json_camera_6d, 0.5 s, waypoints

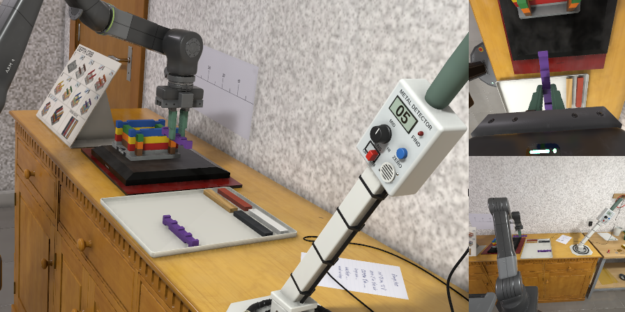R -146 -55 1608, -10 96 26, 86 -5 51, 15. Base. Camera 559, 10 -96 -27
{"arm": {"position": [-0.146, -0.055, 1.608], "rotation": [-0.503, -0.277, 0.819, 0.859, -0.051, 0.510], "gripper": 0.015}, "base": [0.000, 0.000, 0.000]}

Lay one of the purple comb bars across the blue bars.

{"arm": {"position": [-0.186, -0.129, 1.775], "rotation": [-0.502, -0.282, 0.818, 0.859, -0.052, 0.510], "gripper": 0.008}, "base": [0.000, 0.000, 0.000]}
